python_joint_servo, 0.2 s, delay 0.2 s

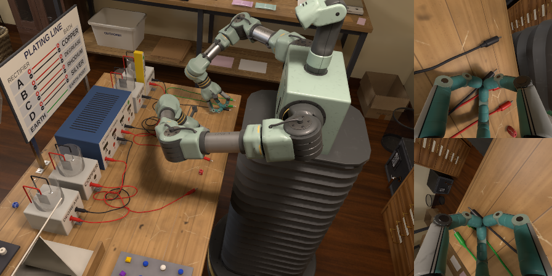R joints 82 53 -115 101 137 -103 75, 315 -325 846, -58 -2 -81, 81 2 -58, 5, tips 0 -10 130, 8 4 133, -11 4 133. L joints 71 3 -98 73 140 -96 110, 361 -80 846, -57 -16 -81, -78 -21 59, 5, tips 0 10 130, 10 -5 133, -10 -4 132. Torso joints 406. Base. Camera 194 903 1829, 11 -71 -69, -98 -20 6
right.servo_j([1.426, 0.918, -2.001, 1.757, 2.385, -1.800, 1.308])
right.gripper.move(0.005)
right.move_thumb(0.000, -0.010, 0.130)
right.move_index(0.008, 0.004, 0.133)
right.move_middle(-0.011, 0.004, 0.133)
left.servo_j([1.248, 0.054, -1.703, 1.280, 2.444, -1.677, 1.920])
left.gripper.move(0.005)
left.move_thumb(0.000, 0.010, 0.130)
left.move_index(0.010, -0.005, 0.133)
left.move_middle(-0.010, -0.004, 0.132)
torso.move(0.406)
base.move(0.000, 0.000, 0.000)

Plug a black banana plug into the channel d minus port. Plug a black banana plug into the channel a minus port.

right.servo_j([1.470, 0.910, -2.007, 1.819, 2.375, -1.844, 1.307])
right.gripper.move(0.000)
right.move_thumb(0.000, -0.008, 0.130)
right.move_index(0.003, 0.002, 0.129)
right.move_middle(-0.004, 0.002, 0.129)
left.servo_j([1.298, 0.039, -1.717, 1.305, 2.469, -1.751, 1.893])
left.gripper.move(0.000)
left.move_thumb(0.000, 0.008, 0.130)
left.move_index(0.005, -0.003, 0.129)
left.move_middle(-0.004, -0.003, 0.129)
